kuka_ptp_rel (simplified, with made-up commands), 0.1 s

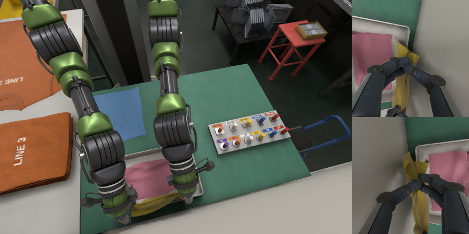R joints -17 50 41 -24 -39 -151, 838 -36 130, 27 -1 -96, -96 2 -27, 0, tips 0 9 140, 12 23 145, -12 23 145. L joints -9 42 57 -13 -45 -163, 829 132 138, 26 0 -96, 96 7 26, 0, tips 0 -5 142, 12 -9 145, -12 -17 145. Torso joints 630. Base. Camera 861 95 707, -45 11 -89, 24 97 0

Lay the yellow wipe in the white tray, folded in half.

R: PTP_REL {A1 -0.01, A2 0.06, A3 -0.60, A4 -0.28, A5 0.49, A6 0.35}
L: PTP_REL {A1 0.00, A2 -0.02, A3 -0.39, A4 -0.10, A5 0.40, A6 0.14}
